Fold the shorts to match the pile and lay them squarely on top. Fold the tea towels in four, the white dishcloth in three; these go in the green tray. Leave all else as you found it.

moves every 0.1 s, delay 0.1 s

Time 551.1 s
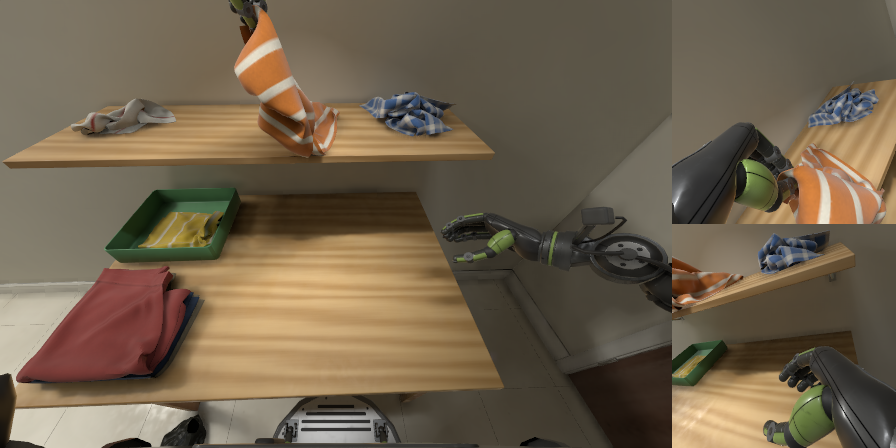C546 R563590328418557501501500600051t515513625i521580625m504580625r488581622l472583610e635552236 L472501367517595526451532419000t516464624i523451625m504454625r487453621l472451610e406506292 E500546

L503472483507511494500e492499493
L503473483507510494500i494511495
L503476483507509494500
L502478483507509494500
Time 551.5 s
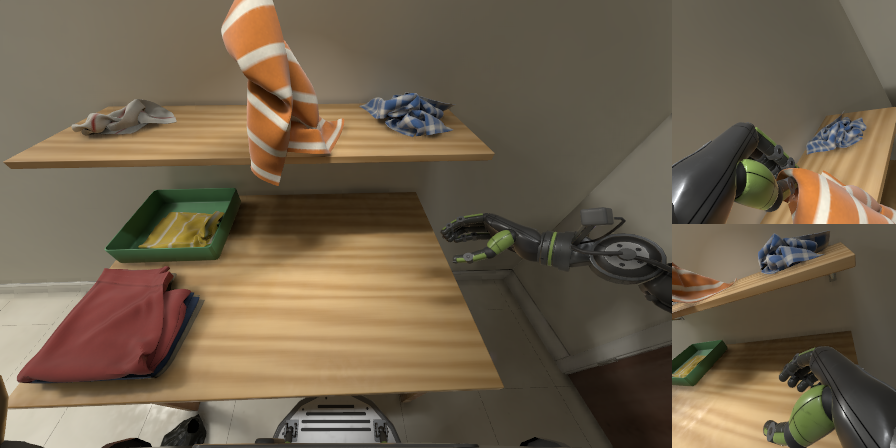C546 R563590328418557501501500600051t515513625i521580625m504580625r488581622l472583610e635552236 L474489361530590533442544431000t516463624i525451625m504454625r487453621l472451610e403506290 E500546

L502479484506509495500
L502481485505508495500
L502482485505508495500
L502484486505507496500
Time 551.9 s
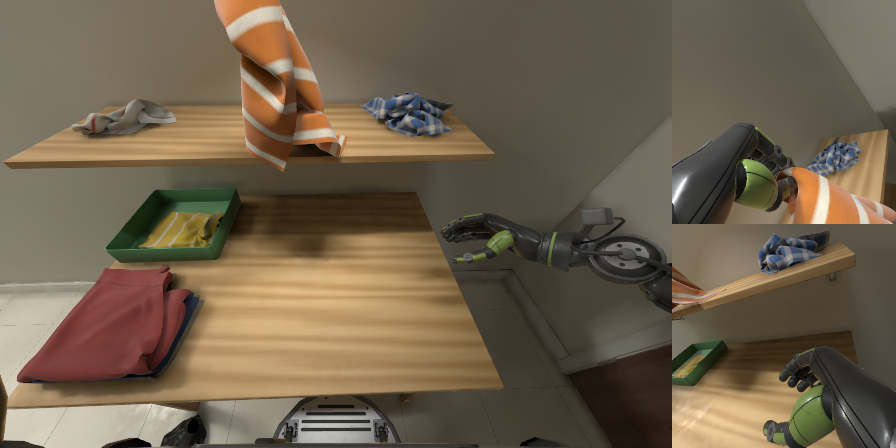C546 R563590328418557501501500600051t515513625i521580625m504580625r488581622l472583610e635552236 L476482355540585536438553442000t516463624i524451625m504454625r487453621l472451610e402507289 E500546

L501490491503504497500
hold
hold
hold
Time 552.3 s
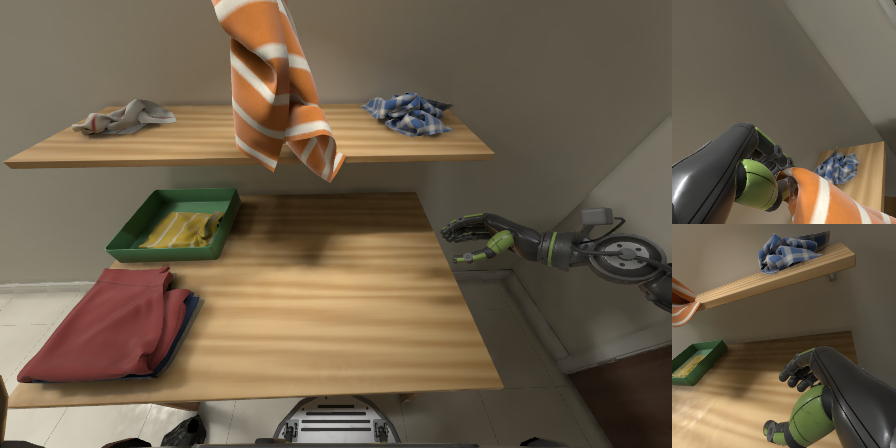C546 R563590328418557501501500600051t515513625i521580625m504580625r488581622l472583610e635552236 L477479353544582537437557447000t516463624i524451625m504454625r487453621l472451610e401508289 E500546

hold
B494500500
B481500500
B466500500
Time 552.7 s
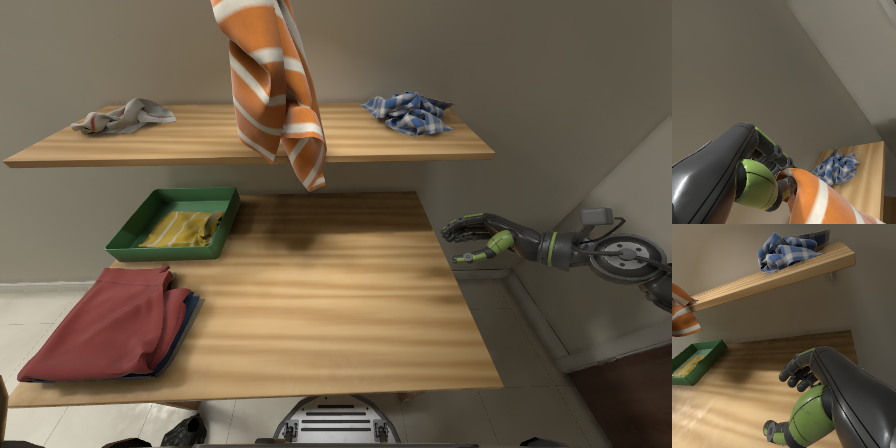C546 R563591327418557500501500600051t515513625i521580625m504580625r488581622l472583610e635552233 L477479352544582536437557447000t516463624i524451625m504454625r487453621l472451610e401508287 E500546

B456501500
L498495489 B451501500
B454500499
B463500499
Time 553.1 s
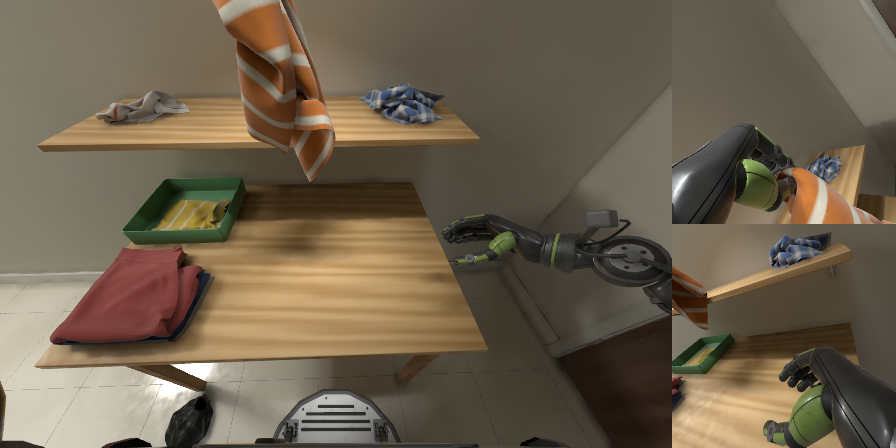C545 R563589328418557501501499600051t515513625i521580625m504580625r488581622l472583610e635552237 L477477351544581537437558448000t516463624i524451625m504454625r487453621l472451610e401508291 E500546

B478500500
hold
hold
hold
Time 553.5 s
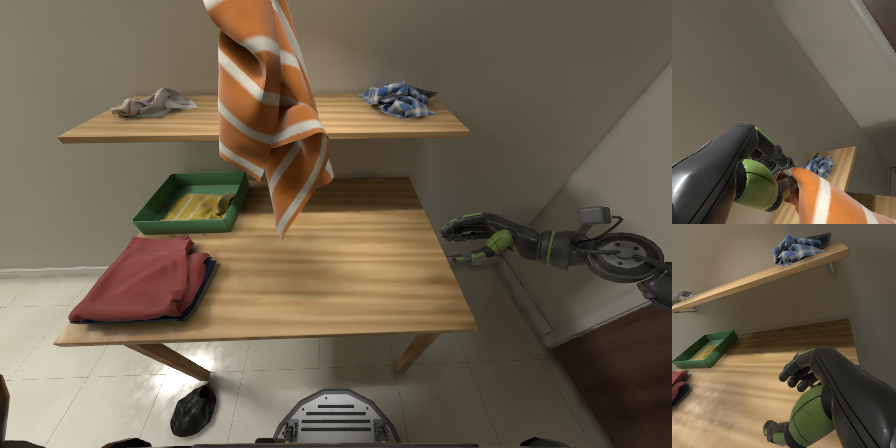C546 R563590329418557501501500600051t515513625i521580625m504580625r488581622l472583610e635552238 L477479354544582536437557447000t516463624i524451625m504454625r487453621l472451610e401508290 E500546

hold
hold
hold
hold
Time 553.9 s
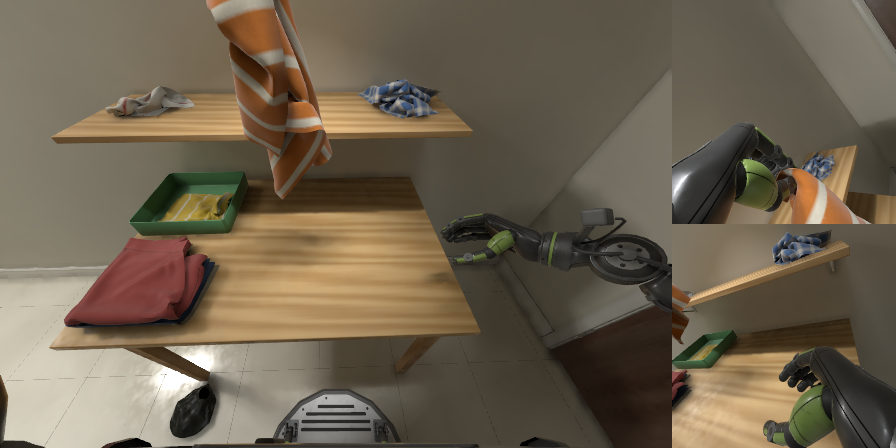C546 R563590328418557501501499600051t515513625i521580625m504580625r488581622l472583610e635552236 L477478352544582537437558447000t516463624i524451625m504454625r487453621l472451610e401508289 E500546

hold
hold
hold
hold
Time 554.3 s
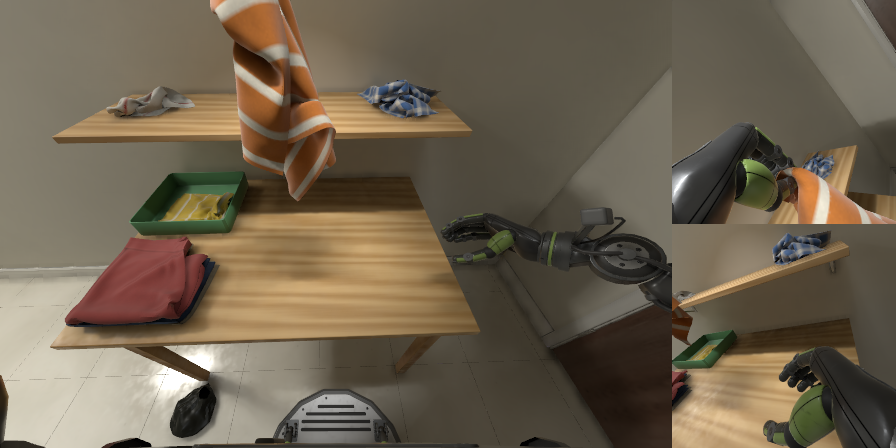C546 R563590328418557501501500600051t515513625i521580625m504580625r488581622l472583610e635552236 L477479353544582536437557447000t516463624i524451625m504454625r487453621l472451610e401508289 E500546

hold
hold
hold
hold
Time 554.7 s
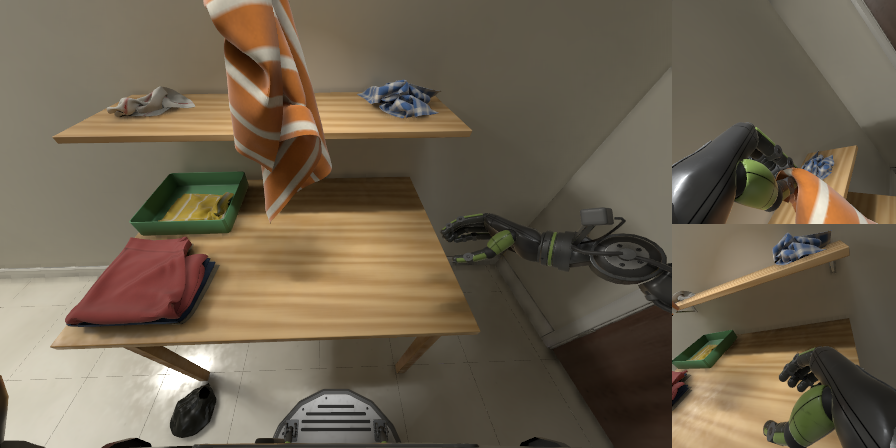C546 R563590328418557501501500600051t515513625i521580625m504580625r488581622l472583610e635552236 L477478352544582536437557447000t516463624i524451625m504454625r487453621l472451610e401508289 E500546

hold
hold
hold
hold
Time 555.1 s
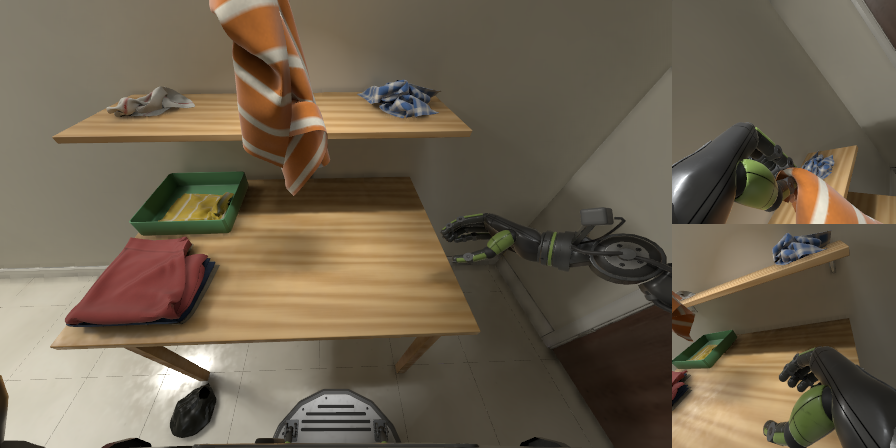C546 R563590328418557501501500600051t515513625i521580625m504580625r488581622l472583610e635552236 L477479353544582536437557447000t516463624i524451625m504454625r487453621l472451610e401508289 E500546

hold
hold
hold
hold
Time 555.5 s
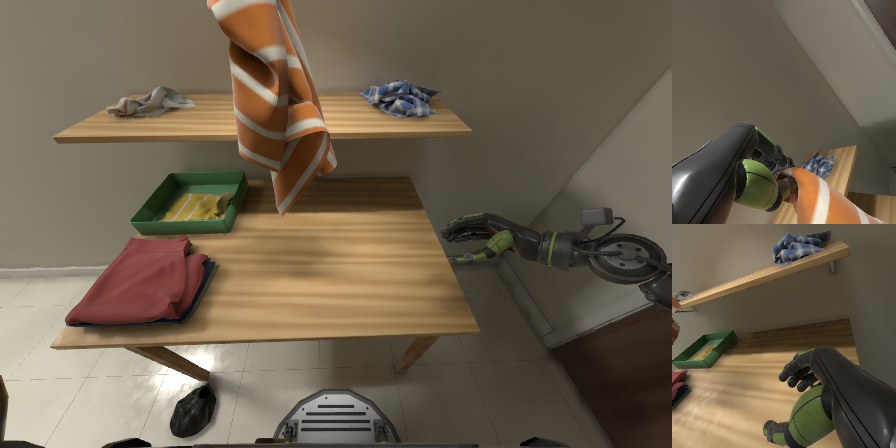C546 R563590328418557501501500600051t515513625i521580625m504580625r488581622l472583610e635552236 L477479353544582536437557447000t516463624i524451625m504454625r487453621l472451610e401508289 E500546

hold
hold
hold
hold
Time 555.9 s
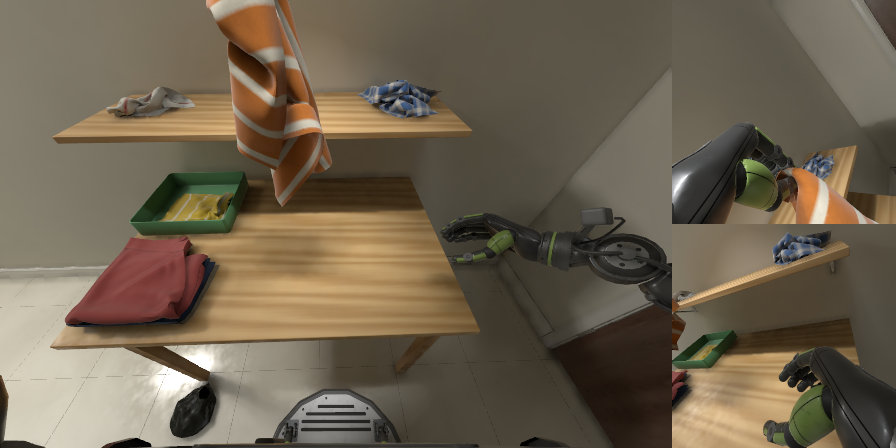C546 R563590328418557501501500600051t515513625i521580625m504580625r488581622l472583610e635552236 L477479353544582536437557447000t516463624i524451625m504454625r487453621l472451610e401508289 E500546

hold
hold
hold
hold
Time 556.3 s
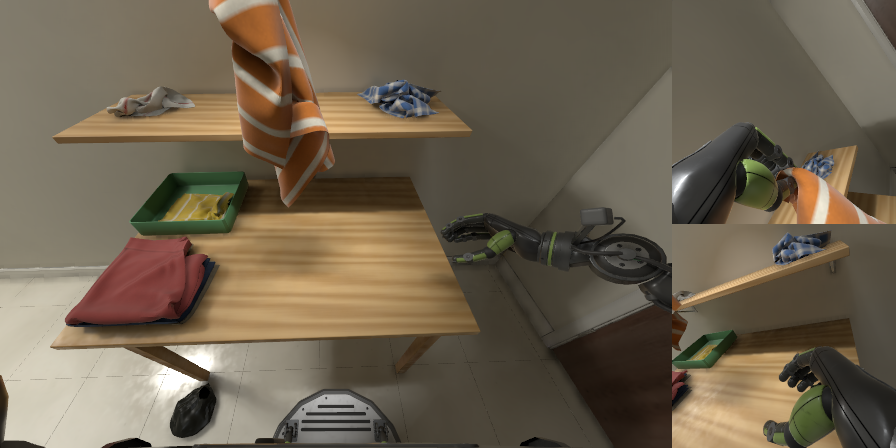C546 R563590328418557501501500600051t515513625i521580625m504580625r488581622l472583610e635552236 L477479353544582536437557447000t516463624i524451625m504454625r487453621l472451610e401508289 E500546

hold
hold
hold
hold
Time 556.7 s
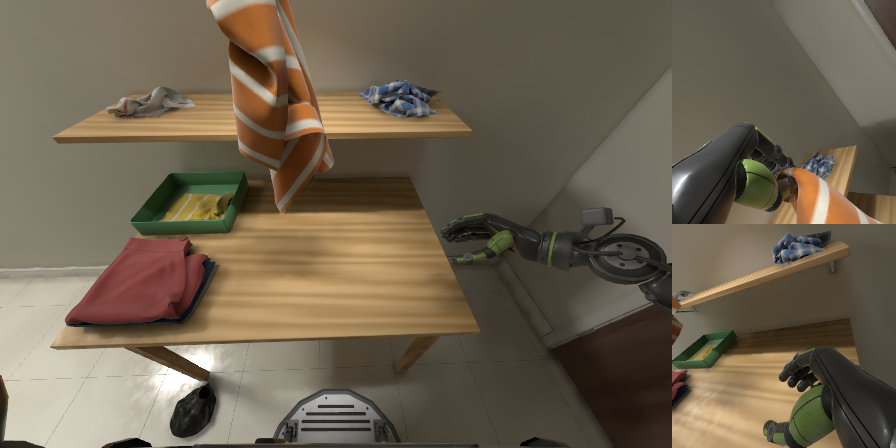C546 R563590328418557501501500600051t515513625i521580625m504580625r488581622l472583610e635552236 L477479353544582536437557447000t516463624i524451625m504454625r487453621l472451610e401508289 E500546

hold
hold
hold
hold
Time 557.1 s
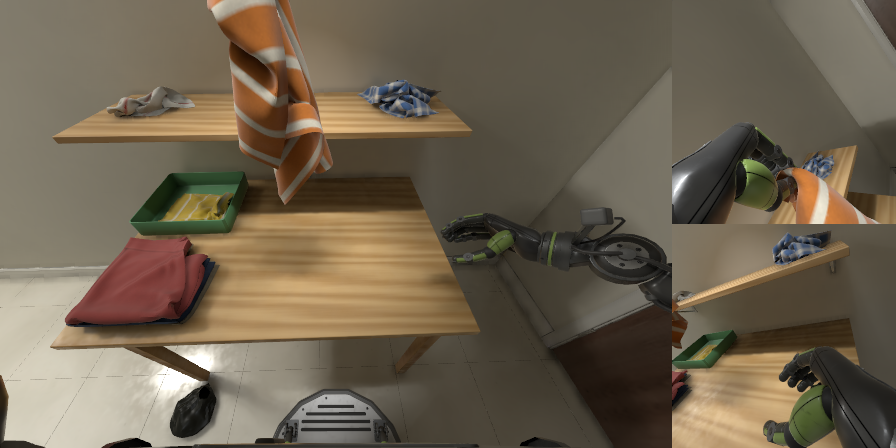C546 R563590328418557501501500600051t515513625i521580625m504580625r488581622l472583610e635552236 L477479353544582536437557447000t516463624i524451625m504454625r487453621l472451610e401508289 E500546

hold
hold
hold
hold
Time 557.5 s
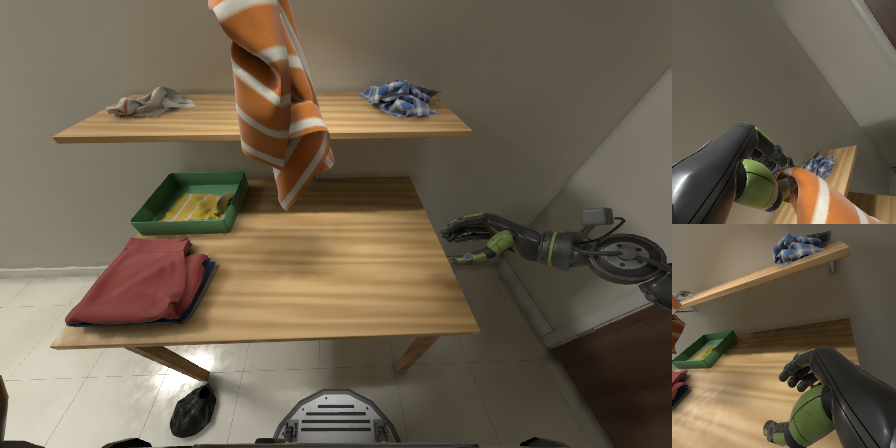C546 R563590328418557501501500600051t515513625i521580625m504580625r488581622l472583610e635552236 L477479353544582536437557447000t516463624i524451625m504454625r487453621l472451610e401508289 E500546

hold
hold
hold
hold
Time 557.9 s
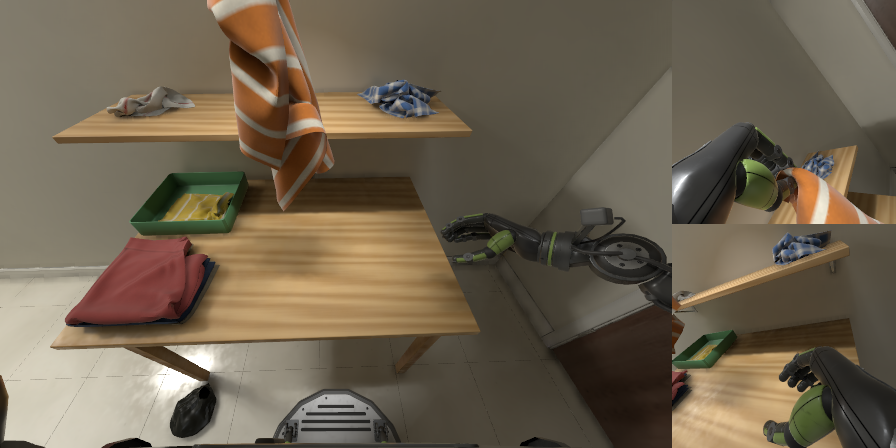C546 R563590328418557501501500600051t515513625i521580625m504580625r488581622l472583610e635552236 L477479353544582536437557447000t516463624i524451625m504454625r487453621l472451610e401508289 E500546

hold
R493495503500501503500 L499504499
R488491508501502506500 L500509499500500501500
R485490510501503507500 L500511500499500501500
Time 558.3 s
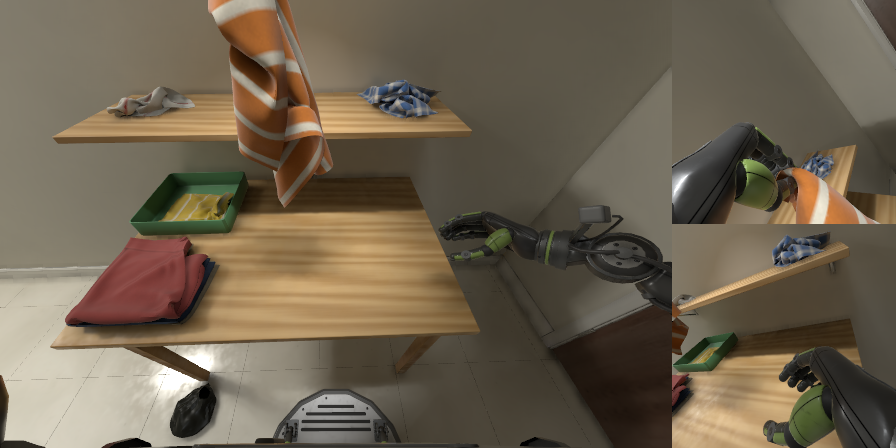C546 R560588330415553502502499600051t515513625i521580625m504580625r488581622l472583610e635552239 L477481353544582536437557447000t516463624i524451625m504454625r487453621l472451610e400509290 E500546

R484489511501504507500 L500511501
R483488512501504507500 L501513501499500501500
R482488512501503508500 L501514500
R481488512501504509500 L501514500499500501500
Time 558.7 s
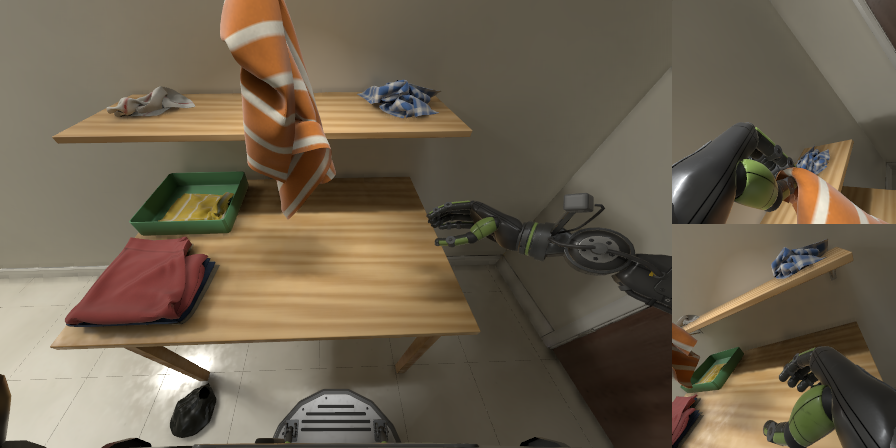C546 R553583336410543507507499600051t515513625i521580625m504580625r488581622l472583610e635552246 L478487353543583535436555446000t516463624i524451625m504454625r487453621l472451610e398511290 E500546

R481487513502504509500 L501514500
R485489510502503507500 L501512500500500501500
R489493507500502505500 L500508499500500501500
R491493505500502504500e498487513 L500505499e499501500
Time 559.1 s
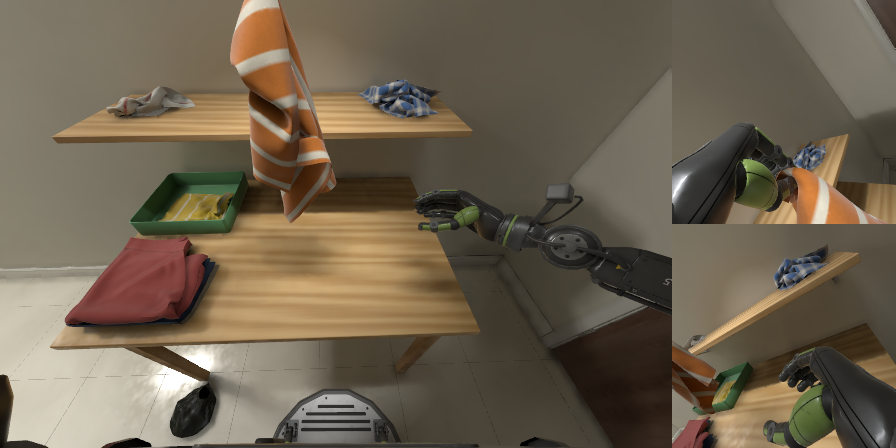C546 R546579341406533512512498599051t515513625i521580625m504580625r488581622l472583610e634551253 L479492354541584534435554446000t516463624i524451625m504454625r487453621l472451610e397514290 E500546

R492494504501502504500e497482514 L500505499e498500498
R492493506501503504500e495481516 L500506499500500500500
R487491509501503506500e494484520 L500509500499500501500
R483489512501504508500e491489526 L501513500
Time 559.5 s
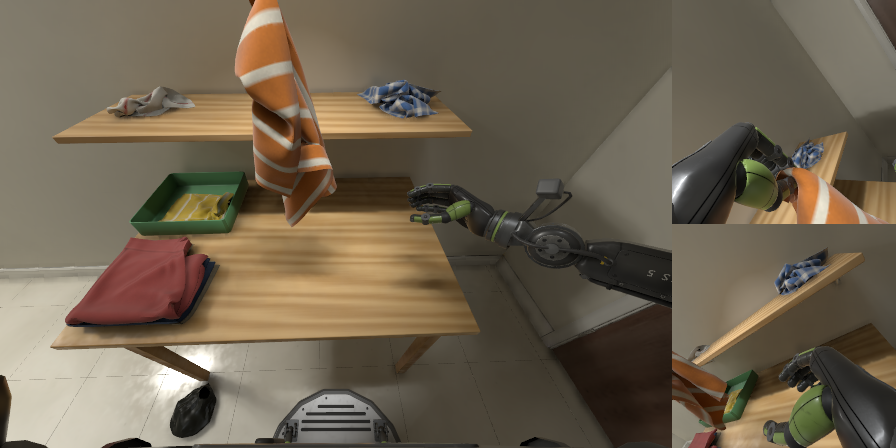C546 R542575345405525516516498599051t515513625i521580625m504580625r488581622l472583610e632544260 L479496354541585534435553445000t516463624i524451625m504454625r487453621l472451610e396514290 E500546

R481489514501504508500e491493526 L502515501499500501500
R481489513501504508500e491498525 L501514501499500501500
R483489511501504508500e491501522 L501514500
R484488510501504508500 L502511499500500501500
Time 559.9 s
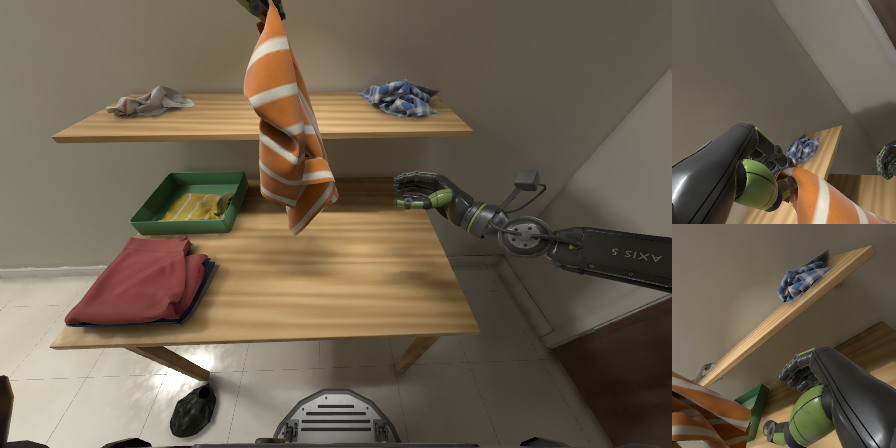C546 R534570351403513522522499598051t515513625i521580625m504580625r488581622l472583610e628542271 L480503355540586533434551445000t516463624i524451625m504454625r487453621l472451610e395517290 E500546

R485490510501503507500 L502511499499500501500
R486490509501503507500 L501509500
R491494505 L500506500
R496497501
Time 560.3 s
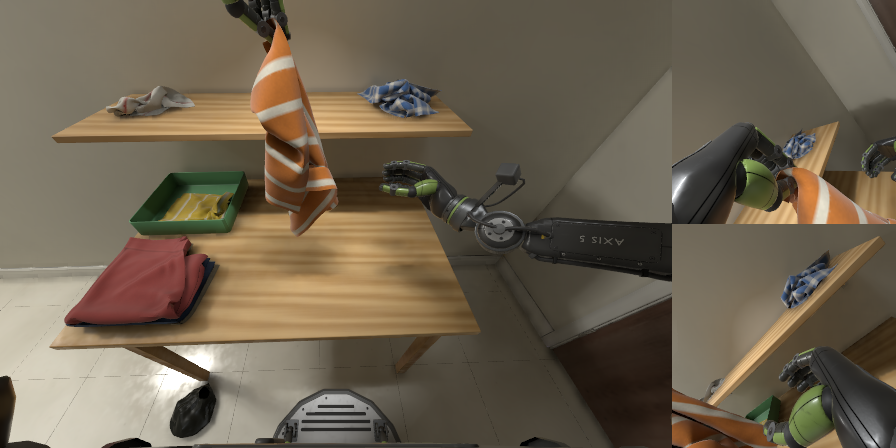C546 R528566355404504526526500597051t515513625i521580625m504580625r488581622l472583610e624541278 L481507355539586532434550444000t516463624i524451625m504454625r487453621l472451610e394518290 E500546

hold
hold
L500499498
hold
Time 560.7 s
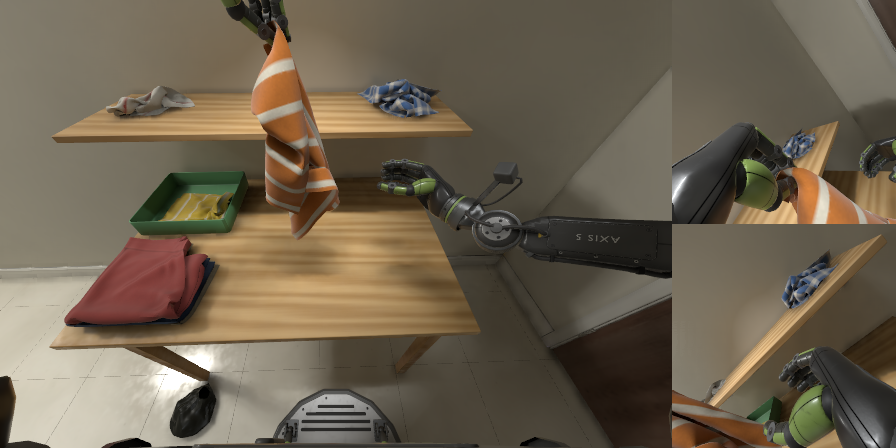C546 R528566355404504526526500597051t515513625i521580625m504580625r488581622l472583610e624541278 L481507355539586532434550444000t516463624i524451625m504454625r487453621l472451610e394518290 E500546

hold
hold
hold
hold
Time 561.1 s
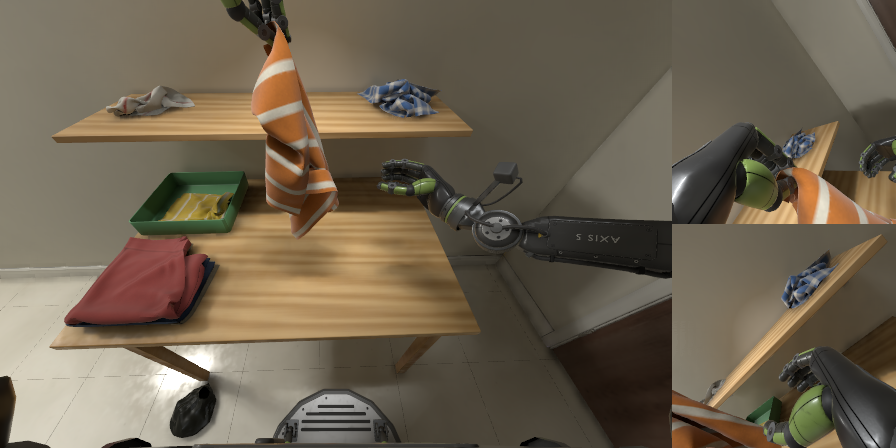C546 R528566355404504526526500597051t515513625i521580625m504580625r488581622l472583610e624541278 L481507355539586532434550444000t516463624i524451625m504454625r487453621l472451610e394518290 E500546

hold
hold
hold
hold
hold
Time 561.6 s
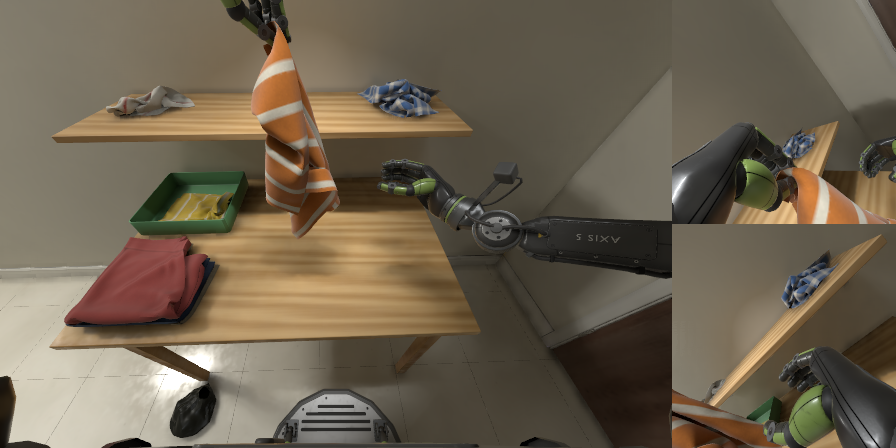C546 R528566355404504526526500597051t515513625i521580625m504580625r488581622l472583610e624541278 L481507355539586532434550444000t516463624i524451625m504454625r487453621l472451610e394518290 E500546

hold
hold
hold
hold
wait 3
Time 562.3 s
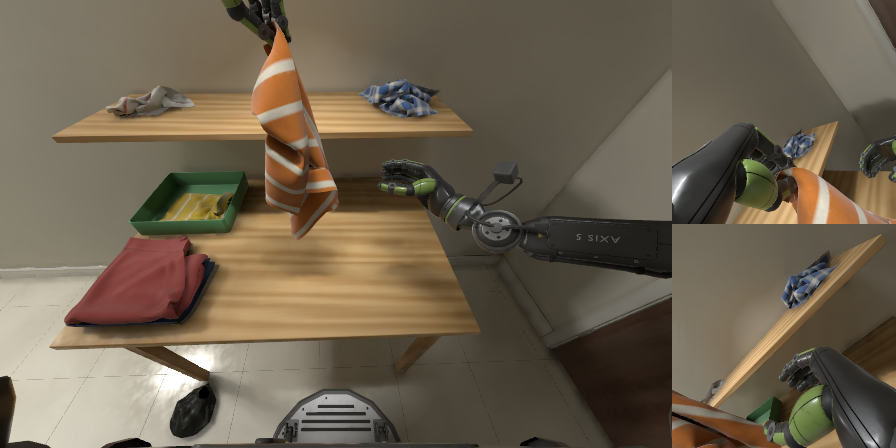C546 R528566355404504526526500597051t515513625i521580625m504580625r488581622l472583610e624541278 L481507355539586532434550444000t516463624i524451625m504454625r487453621l472451610e394518290 E500546

hold
hold
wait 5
R498508498500498501500
R497518497500497501500
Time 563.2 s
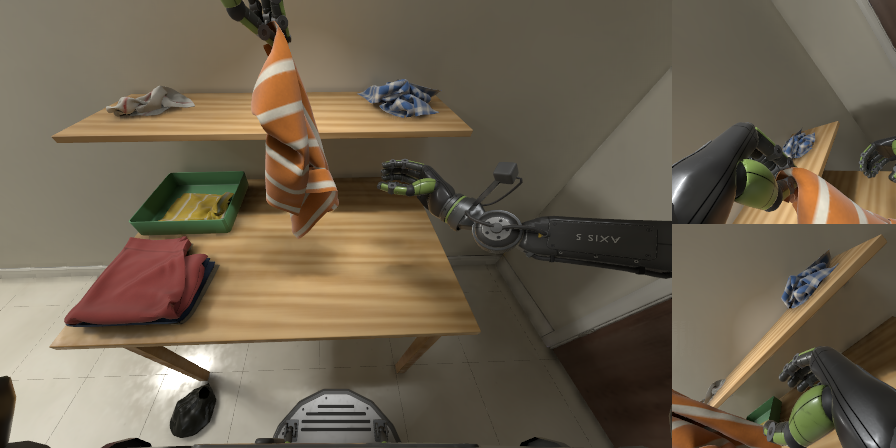C546 R528568355403503525525500597051t515513625i521580625m504580625r488581622l472583610e624542279 L481507355539586532434550444000t516463624i524451625m504454625r487453621l472451610e394518290 E500546

R496522497500497501500
R495521497500496501500
R494520497500496500500
R492520497500496500500
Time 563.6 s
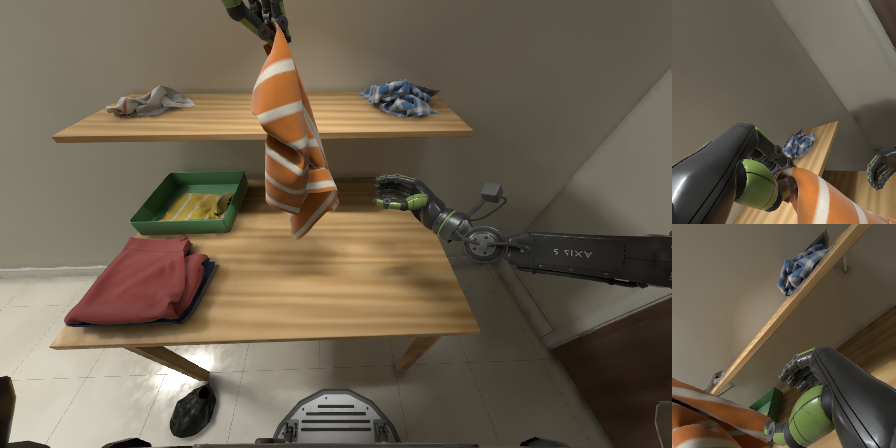C546 R526578354402503519519500598051t515513625i521580625m504580625r488581622l472583610e623549281 L481507355539586532434550444000t516463624i524451625m504454625r487453621l472451610e394518290 E500546

R490521497501496501500e492509514
R489522497501496501500e490511513
R488521498500496501500e490513513
R487520498500496501500e489511514
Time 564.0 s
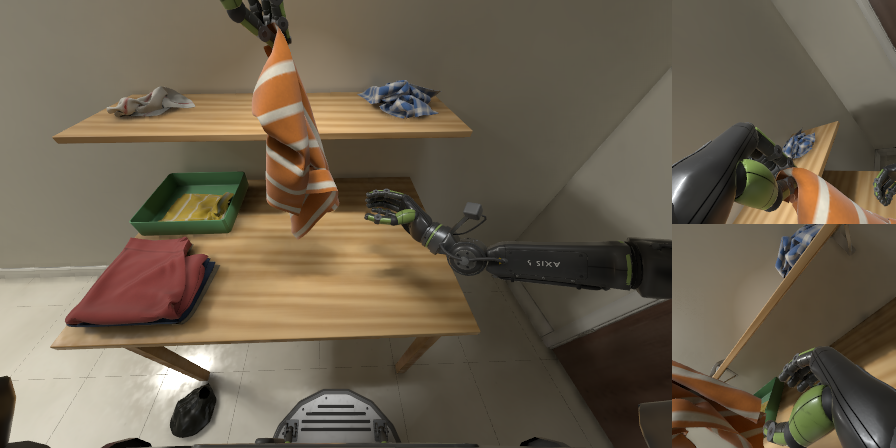C546 R521588353401501513513500599051t515513625i521580625m504580625r488581622l472583610e619554287 L481508355539586532434550444000t516463624i524451625m504454625r487453621l472451610e394519290 E500546

R485521497500495500500
R484519497500495500500
R482518498500496501500
R479519498500497500500
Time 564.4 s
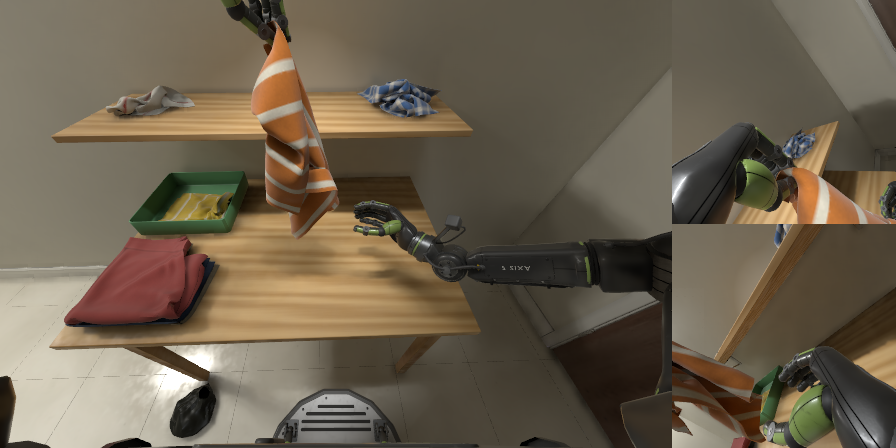C546 R514597352400500506506500600051t515513625i521580625m504580625r488581622l472583610e614559293 L481507355539586532434550444000t516463624i524451625m504454625r487453621l472451610e394518290 E500546

R476517497500497500500
R474514497500497500500
R474510498500497500500
R475506499500498500500e481506514
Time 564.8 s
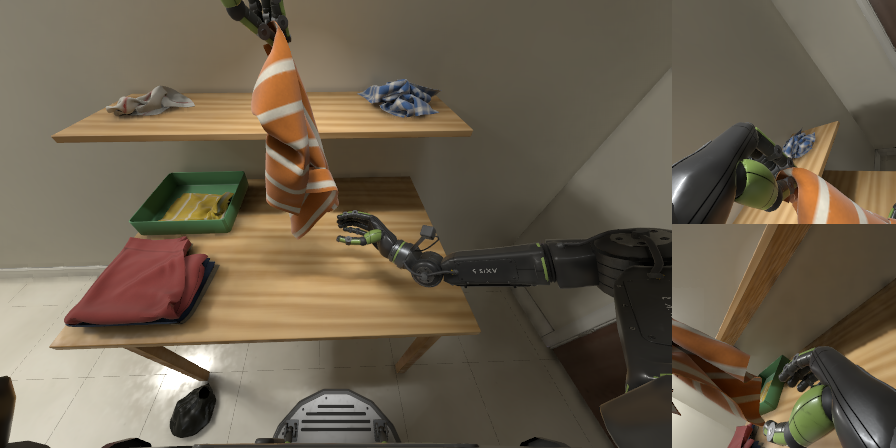C546 R503604351400500501501500600051t515513625i521580625m504580625r488581622l472583610e606565300 L481507355539586532434550444000t516463624i524451625m504454625r487453621l472451610e394518290 E500546

R476503499e481505513
R477501499e483504511
R478499499
R478499499
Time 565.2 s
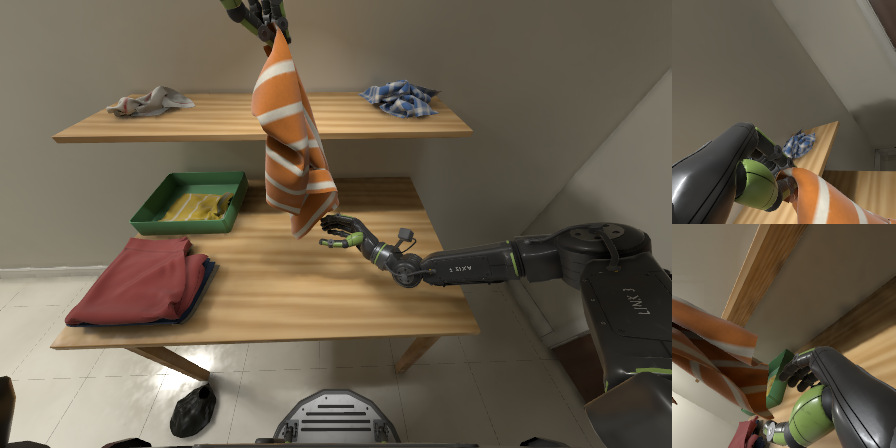C546 R492605351400500500500500600051t515513625i521580625m504580625r488581622l472583610e598567305 L481508355539586532434550444000t516463624i524451625m504454625r487453621l472451610e394519290 E500546

R478500499
R479499498
R480499498
R481499499
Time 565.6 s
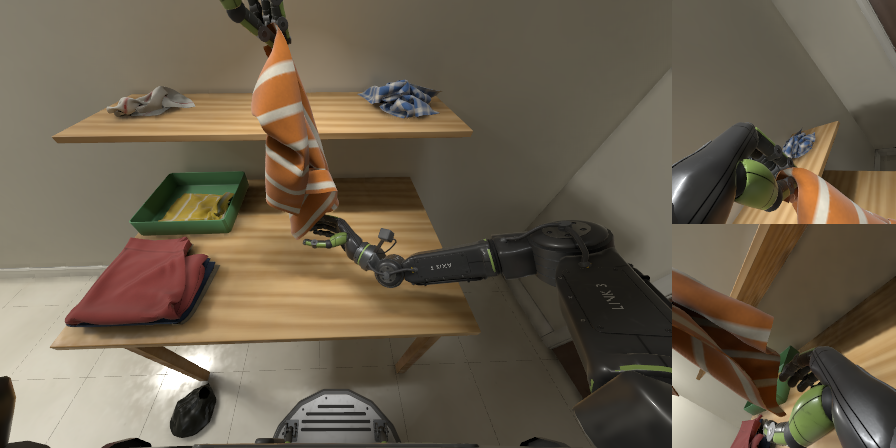C546 R483605351400500500500500600051t515513625i521580625m504580625r488581622l472583610e591570308 L481508355539586532434550444000t516463624i524451625m504454625r487453621l472451610e394519290 E500546

R489499499
hold
R501499499
hold
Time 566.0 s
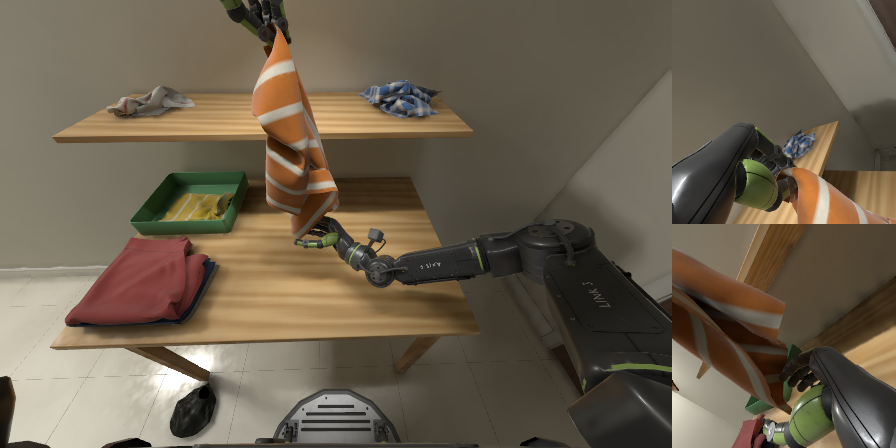C546 R480605351400500500500500600051t515513625i521580625m504580625r488581622l472583610e589570309 L481508355539586532434550444000t516463624i524451625m504454625r487453621l472451610e394519290 E500546

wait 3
R501498499
hold
hold
R501499499
hold
Rt500506500i500495500m500495500r500495500l500497500
R500499499
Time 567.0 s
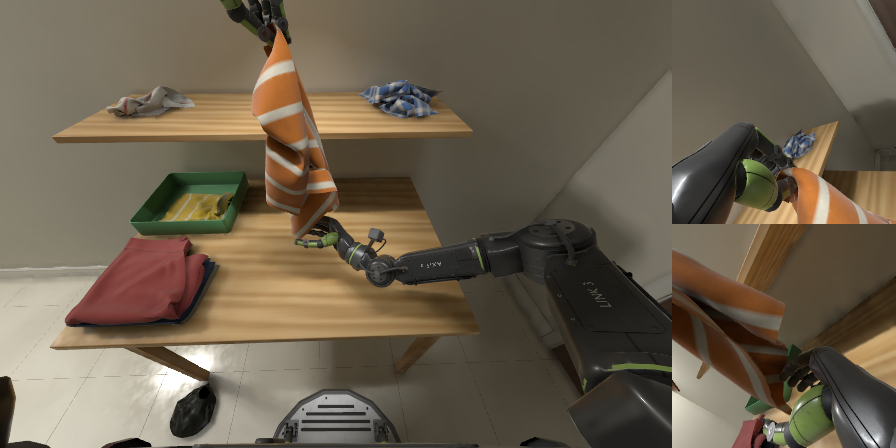C546 R480605351400500500500500600051t515514625i521580625m504580625r488581622l472583610e589570309 L481508355539586532434550444000t516463624i524451625m504454625r487453621l472451610e394519290 E500546

R499499499t500506500i500495500r500495500l500497500
R498499499t500505500i500495500m500496500r500495500l500497500
Rt500504500i500495500m500496500r500495500l500497500
R499499499t500504500i500495500m500496500r500495500l500497500
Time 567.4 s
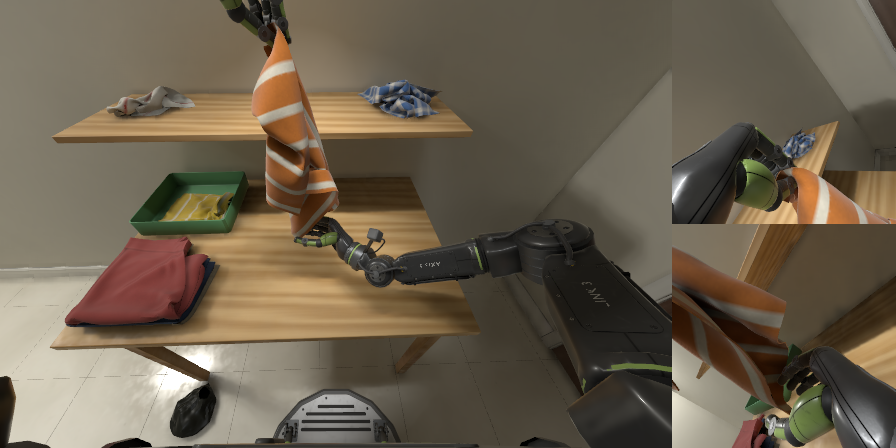C546 R479605351400500500500500600036t515521625i521572625m504573625r488573622l472578610e588570309 L481508355539586532434550444000t516463624i524451625m504454625r487453621l472451610e394519290 E500546

R499499499t500504500i500495500m500496500r500495500l500497500
R499499499t500505500i500495500m500496501r500495500l500497500
R499498498t500505500i500495500m500496501r500495500l500496500
Rt500505500i500495500m500495500r500495500l500496500
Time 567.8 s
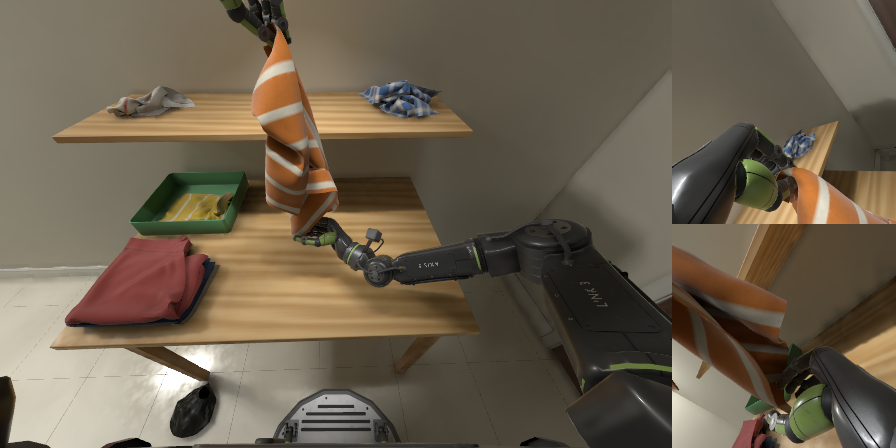C546 R479605351400500500500500600027t515526625i521567625m504569625r488567622l472575610e588570309 L481508355539586532434550444000t516463624i524451625m504454625r487453621l472451610e394519290 E500546

R500499499t500505500i500495500m500494500r500495500l500496500
Rt500505500i500495500m500494500r500495500l501495500
Rt500505500i500495500m500495500r500495500l501495500
Rt500505500i500495500m500494500r500495500l500494500
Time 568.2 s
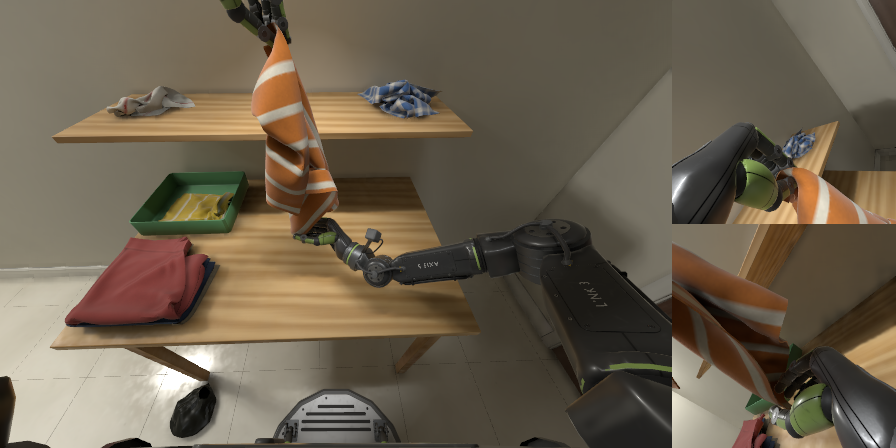C546 R478605351400500500500500600013t515533625i521560625m504562626r488560622l473569610e588570309 L481508355539586532434550444000t516463624i524451625m504454625r487453621l472451610e394519290 E500546

Rt500505500i500495500m500494500r500495500l500494500
Rt500505500i500495500m500494500r500495500l500494500
Rt500505500i500494500m500494500r500495500l500494500
Rt499506500i500494500m500494500r500494500l500494499
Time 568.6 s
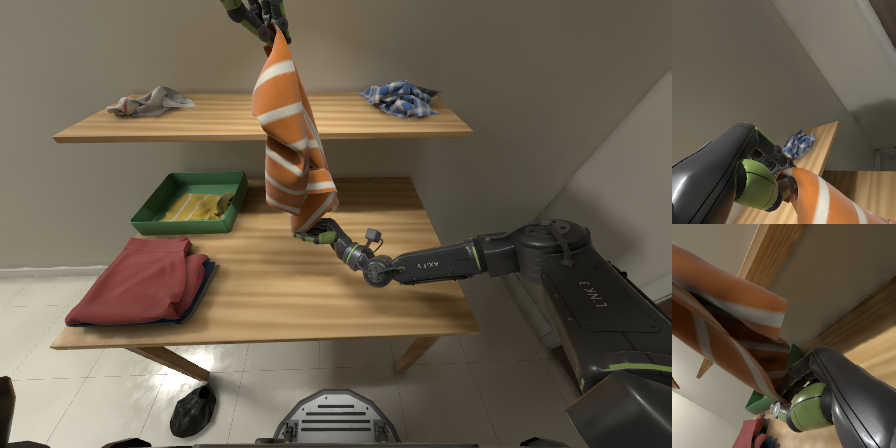C546 R478605351400500500500500600001t516538625i521554626m504554626r488554622l472561610e588570309 L481508355539586532434550444000t516463624i524451625m504454625r487453621l472451610e394519290 E500546

Rt499506500i500494499m500494500r500494500l500494499
Rt500507499i500494498m500494499r500494500l500494500
Rt500508499i500496499m500497499l500495500
Rt501513495i499492497m501496497l500493500
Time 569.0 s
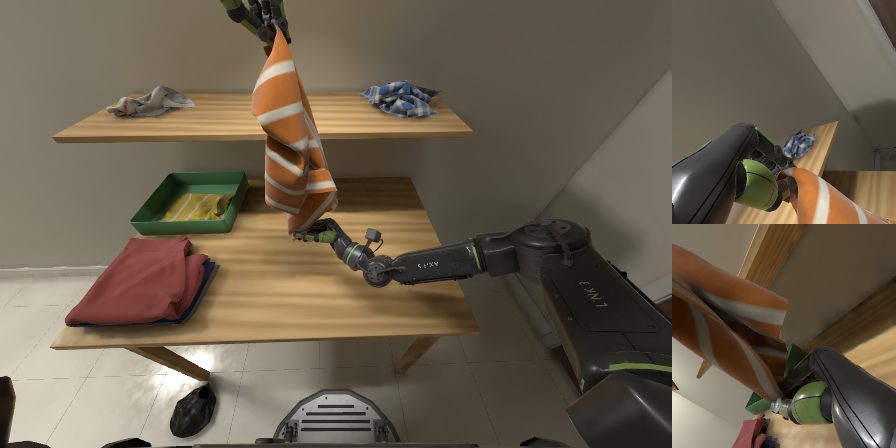C546 R478605351400500500500500600000t515539626i522552626m503550627r488547622l472554609e588570309 L481508355539586532434550444000t516463624i524451625m504454625r487453621l472451610e394519290 E500546

Rt502521491i498487495m501494496
Rt502529488i497482492m501490495
hold
hold
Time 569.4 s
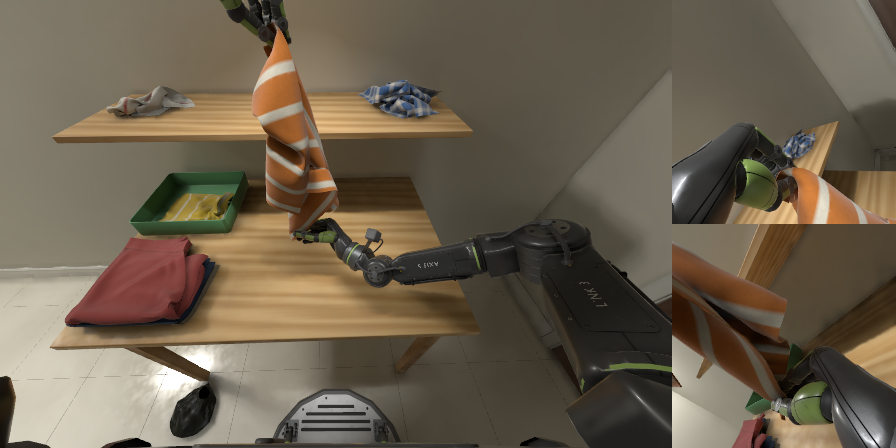C546 R479605351400500500500500600000t516543625i527550626m503548625r488547622l472549609e588570309 L481508355539586532434550444000t516463624i524451625m504454625r487453621l472451610e394519290 E500546

Ri493485493
Ri491486494 Lt501483494
Ri494484493 L501497499t501487496i496510496m500504498
Ri501481493 L501495499t500490496i496509496m500503498
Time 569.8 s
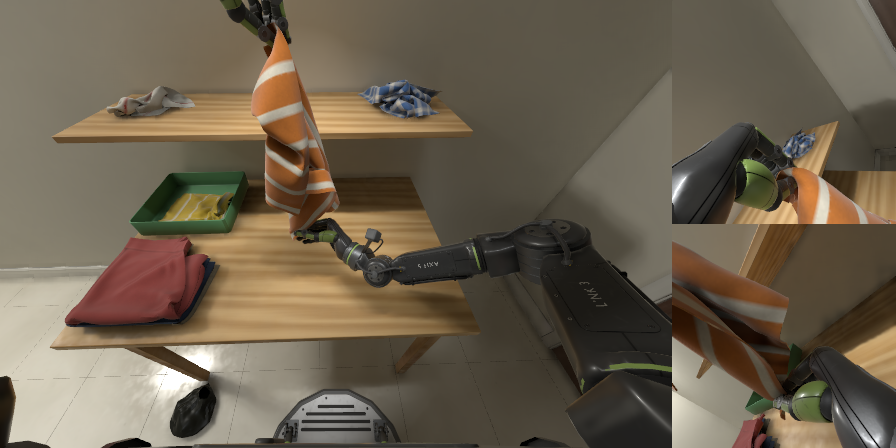C546 R479605351400500500500500600000t514544625i516553626m503548625r488547622l472549609e588570309 L481507355539586532434550444000t516463624i524451625m504454625r487453621l472451610e394519290 E500546

L501493498t500492498i497508497m500503499
L500493498t500493498m501502499
L500493498t501493498i499506498
Rt501526489 L501493499
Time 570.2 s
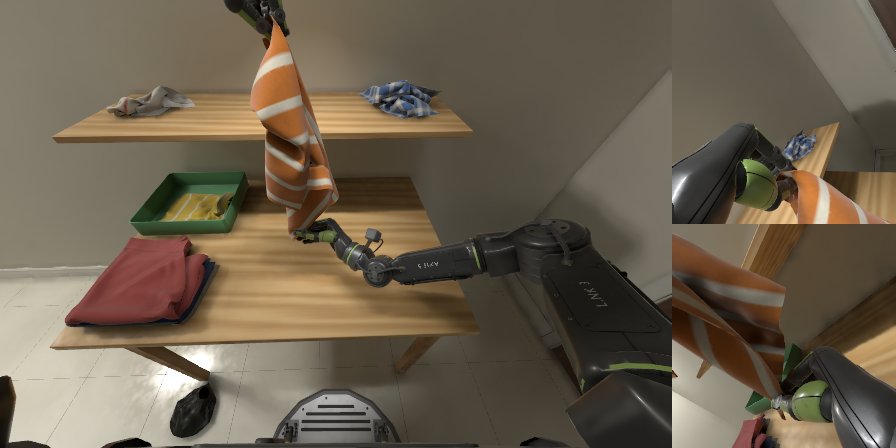C546 R478605351400500500500500600000t517543625i522552626m503547625r488547622l472549609e588570309 L481505355539586532434550444000t515464624i522451625m504453626r487453621l472451610e395518290 E500546

L501493499t500494499
L501493499500500501500
L501493498t500495499m500502499
L501493498t500495498i498506498
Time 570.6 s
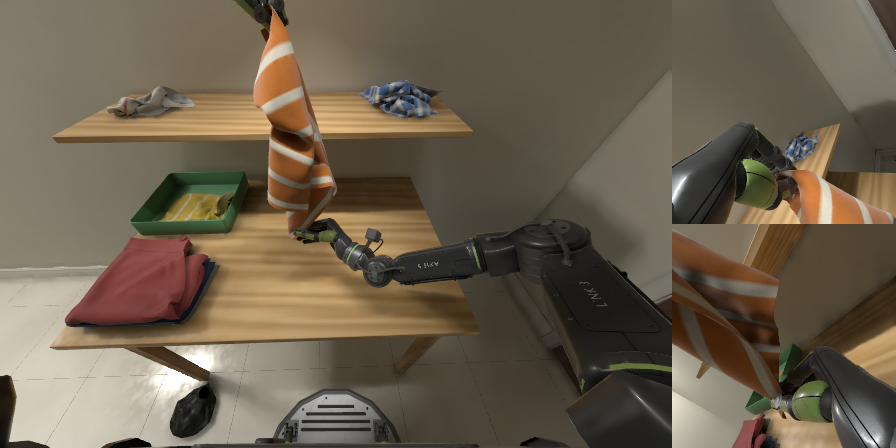C546 R479605351400500500500500600000t517543625i522552626m503547625r488547622l472549609e588570309 L481502355538587532433550444000t515464625i522451625m504453626r487453621l472451610e396516291 E500546

L501493499
L501493499
L501493498
L501493498
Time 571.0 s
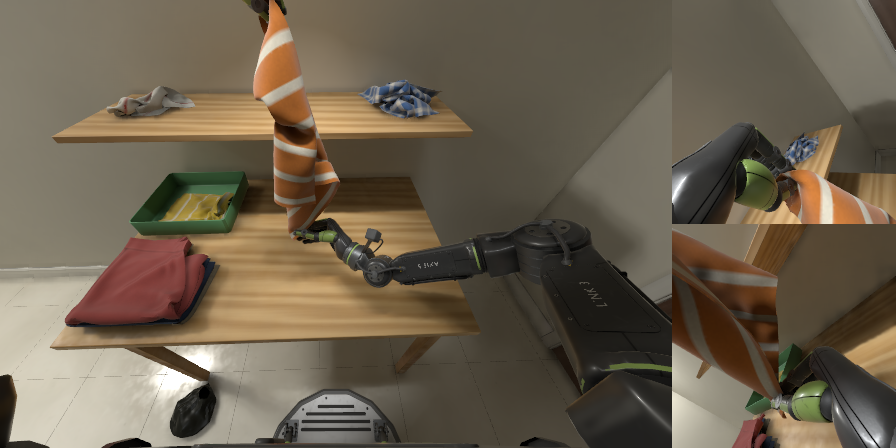C546 R479605351400500500500500600000t517543625i522552626m503547625r488547622l472549609e588570309 L481500355538587532434550444000t515464624i521452625m504453626r487453621l472451610e397515291 E500546

L501493499
L501493499
L501493498
L500493498
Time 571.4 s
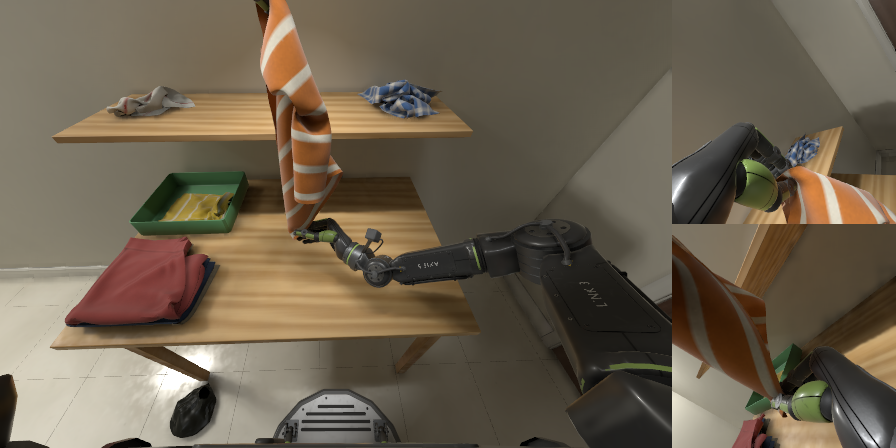C546 R478605351400500500500500600000t517543625i522552626m503547625r488547622l472549609e588570309 L481497355538587532434550444000t515465624i521452625m504453626r487453621l472451610e399514291 E500546

L500493499
L501493499
L501493499
L501493498
